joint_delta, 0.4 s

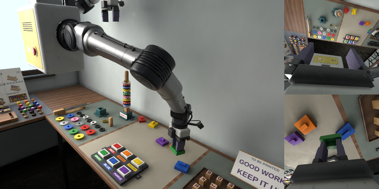R joints 6 82 -50 97 72 -49 40, 305 -557 88, 0 -1 -100, -37 -93 1, 27. L joints 120 18 -78 109 124 -99 97, 340 0 638, 0 0 -100, 0 -100 0, 94. Torso joints 438. Base. Camera -303 -949 583, 65 68 -34, 73 -69 2

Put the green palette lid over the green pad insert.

R434543461671340537662495
